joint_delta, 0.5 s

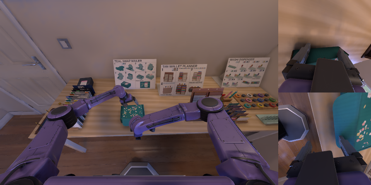R joints 81 18 69 113 -95 -87 35, 370 10 44, 22 2 -98, 97 6 22, 93. L joints 70 26 91 67 -66 -69 58, 588 62 43, 3 -41 -91, 5 -91 41, 94. Torso joints 799. Base. Head 0 48. Camera 128 0 714, 67 0 -74, 0 -100 0

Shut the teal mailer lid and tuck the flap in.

R508501502502513498499501 L501498500497505494498500 B500500500 E500500
